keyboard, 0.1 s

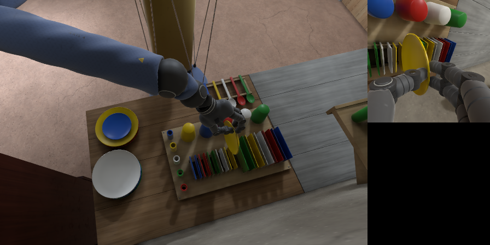R 187 689 276, 60 80 -6, 76 -55 34, 0, tips 0 -12 176, 15 8 177, -15 9 177. Base. Camera 927, 1 92 39, 100 -1 0

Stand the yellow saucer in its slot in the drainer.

> d4 f9 s7
